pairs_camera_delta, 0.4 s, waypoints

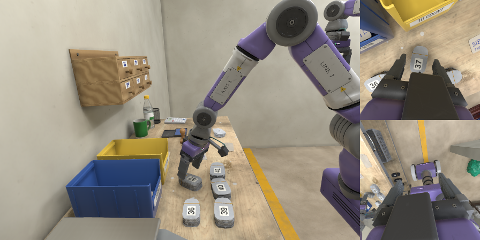R 602 -192 837, 7 95 29, 99 -4 -11, 94. L 32 171 723, -20 85 49, 64 -27 72, 71. Camera 1320, -7 -95 -29

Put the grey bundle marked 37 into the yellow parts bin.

R: position x=+0 y=+0 z=+0 | L: position x=+2 y=+37 z=+12 rotation rx=-0.1 ry=+1.0 rz=-0.2
